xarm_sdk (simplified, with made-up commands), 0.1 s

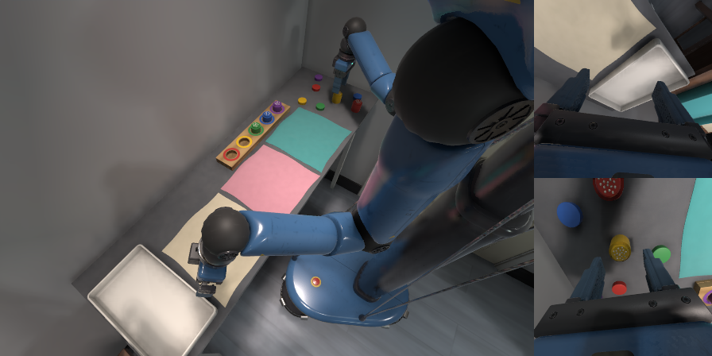R 392 -428 83, 0 1 -100, 0 100 1, 58. L 311 444 158, 27 19 -95, -56 83 0, 94. Base. Camera 107 490 748, 33 -46 -83, -82 -58 -1
right.set_servo_cartesian([392.1, -427.5, 82.8, 179.7, 0.2, -179.9])
right.set_gripper_position(525)
left.set_servo_cartesian([311.0, 443.9, 158.1, 179.8, 19.0, -145.8])
left.set_gripper_position(850)
base.move(0.0, 0.0, 0.0)

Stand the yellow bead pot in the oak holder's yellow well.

right.set_servo_cartesian([390.5, -431.3, 74.5, 180.0, 0.1, -179.9])
left.set_servo_cartesian([311.1, 444.1, 158.0, 179.8, 19.0, -145.8])
base.move(0.0, 0.1, 0.0)
